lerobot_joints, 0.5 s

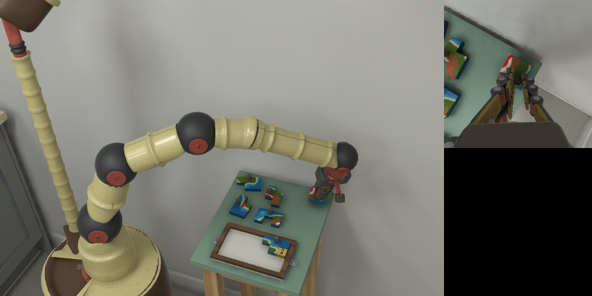R joints 20 22 38 55 28 69 -104, 720 -118 60, 12 41 -90, 96 -28 0, 13. Torso joints 96. Camera -56 -1113 1313, 30 70 -65, 90 -44 -5
{"j1.pos": 19.6, "j2.pos": 22.1, "j3.pos": 37.9, "j4.pos": 54.9, "j5.pos": 27.5, "j6.pos": 68.9, "j7.pos": -104.4, "grip.pos": 10, "t1.pos": 95.8}

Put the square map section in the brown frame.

{"j1.pos": 19.8, "j2.pos": 20.7, "j3.pos": 38.0, "j4.pos": 55.8, "j5.pos": 27.7, "j6.pos": 68.6, "j7.pos": -102.6, "grip.pos": 0, "t1.pos": 95.8}
